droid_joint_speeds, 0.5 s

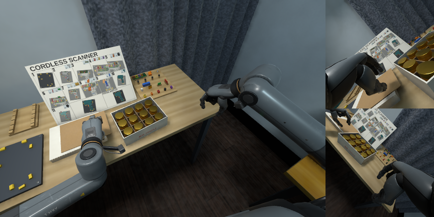R joints -7 62 6 133 65 -71 5, 474 -301 166, 0 -1 -100, 87 50 0, 30, tips 17 15 123, 26 78 124, 6 44 75, -13 40 66. L joints 15 53 -59 119 -35 -70 95, 538 163 88, 56 10 -82, -81 -12 -57, 34, tips 17 -22 123, 26 -72 125, 6 -72 125, -13 -40 67. Torso joints 657. Base. Camera 127 -18 611, 66 -15 -74, -22 -97 0

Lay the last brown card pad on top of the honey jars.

[0.00, 0.00, 0.00, 0.00, 0.00, 0.00, 0.00, 0.69, 0.000, 0.000, 0.000, 0.000, 0.000, 0.000, 0.000, 0.000, 0.000, 0.000, 0.000, 0.000, 0.02, -0.23, -0.08, -0.24, -0.25, -0.14, 0.12, 0.65, 0.000, 0.000, 0.000, 0.000, 0.000, 0.000, 0.000, 0.000, 0.000, 0.000, 0.000, 0.000, 0.000, 0.000, 0.000, 0.000]
